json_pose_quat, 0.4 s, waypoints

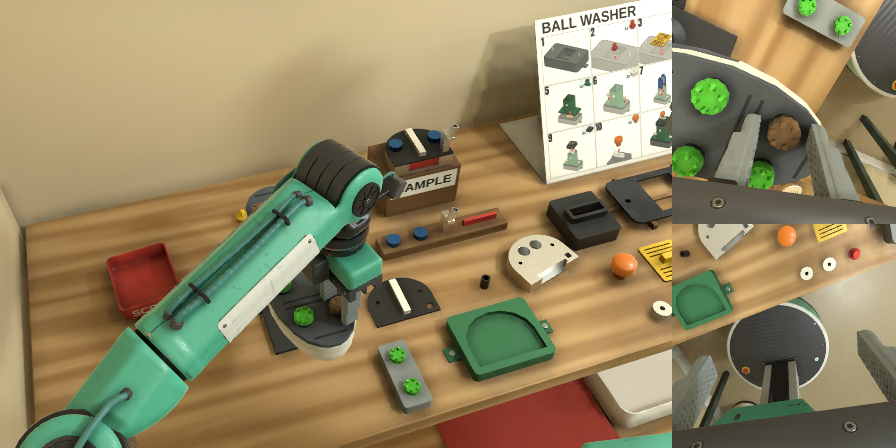R 486 -121 395, 0 0 -100, 0 -100 0, 110. L 414 354 209, 0 -1 -100, -89 -45 0, 37. Base. Camera -136 428 934, 68 -9 -72, -13 -99 0
{"right": {"position": [0.486, -0.121, 0.395], "rotation": [0.001, 1.000, 0.000, -0.001], "gripper": 0.110}, "left": {"position": [0.414, 0.354, 0.209], "rotation": [0.003, 0.852, -0.523, 0.001], "gripper": 0.037}, "base": [0.000, 0.000, 0.000]}

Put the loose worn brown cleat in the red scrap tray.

{"right": {"rotation": [0.000, 1.000, 0.000, -0.001]}, "left": {"rotation": [0.004, 0.656, -0.755, 0.001], "gripper": 0.038}, "base": [0.000, 0.000, -0.001]}
